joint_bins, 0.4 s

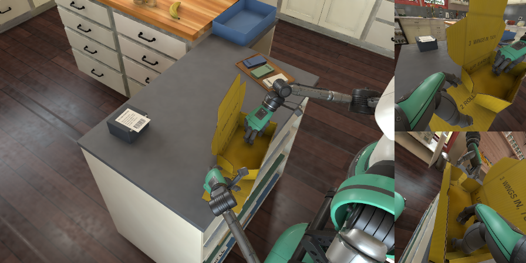R joints 38 37 -38 104 69 -74 -37, 464 -88 878, 6 -1 -100, 23 97 0, 40, tips 14 19 125, 24 74 125, 6 74 125, -10 40 66, -22 39 60. L joints 7 48 -12 117 73 -54 23, 440 147 899, -14 -62 -77, -98 22 0, 81, tips 15 1 124, 24 -95 126, 6 -95 125, -10 -40 66, -21 -39 60. Torso joints 276. Base. Camera 157 704 1871, 39 -52 -76, -80 -59 0

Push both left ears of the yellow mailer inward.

128 128 128 127 128 128 128 101 128 128 128 128 128 128 128 128 128 128 128 128 128 128 128 124 114 117 149 68 131 187 216 128 128 128 128 128 128 128 128 128 128 128 128 128 128 128 128 128 128 128
